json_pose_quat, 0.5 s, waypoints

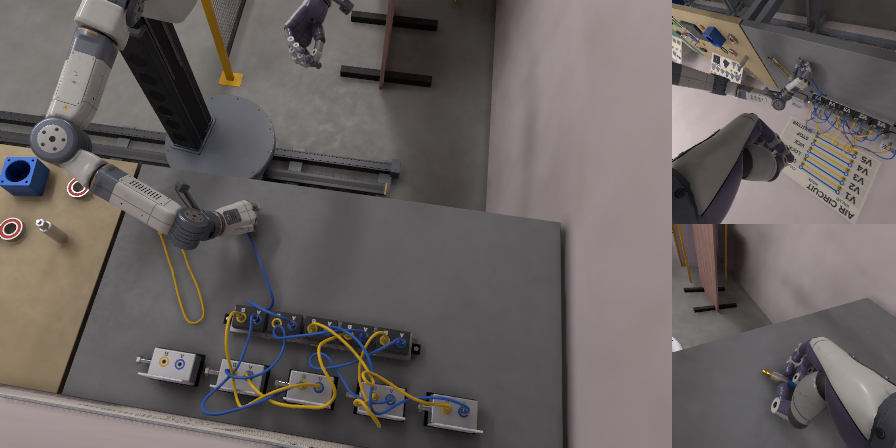R 403 -512 1, -14 22 -97, 76 65 4, 5, tips 18 33 105, 18 62 106, 6 43 73, -10 40 64, -22 39 58. L 539 -250 332, 54 -84 4, 72 48 50, 0, tips 12 -51 120, 19 -47 124, 3 -52 125, -13 -51 122, -28 -53 109. Base. Camera 790 -933 1184, -12 37 -92, 96 28 -1
{"right": {"position": [0.403, -0.512, 0.001], "rotation": [0.111, -0.414, -0.901, -0.072], "gripper": 0.005, "thumb": [0.018, 0.033, 0.105], "index": [0.018, 0.062, 0.106], "middle": [0.006, 0.043, 0.073], "ring": [-0.010, 0.040, 0.064], "little": [-0.022, 0.039, 0.058]}, "left": {"position": [0.539, -0.250, 0.332], "rotation": [0.699, 0.482, 0.500, -0.170], "gripper": 0.000, "thumb": [0.012, -0.051, 0.120], "index": [0.019, -0.047, 0.124], "middle": [0.003, -0.052, 0.125], "ring": [-0.013, -0.051, 0.122], "little": [-0.028, -0.053, 0.109]}, "base": [0.000, 0.000, 0.000]}

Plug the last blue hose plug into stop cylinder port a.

{"right": {"position": [0.402, -0.509, -0.007], "rotation": [0.110, -0.414, -0.901, -0.072], "gripper": 0.007, "thumb": [0.017, 0.033, 0.106], "index": [0.018, 0.061, 0.108], "ring": [-0.010, 0.040, 0.066], "little": [-0.021, 0.039, 0.060]}, "left": {"gripper": 0.001, "thumb": [0.018, -0.067, 0.112], "index": [0.020, -0.036, 0.118], "middle": [0.005, -0.043, 0.121], "ring": [-0.013, -0.052, 0.122], "little": [-0.027, -0.053, 0.109]}}
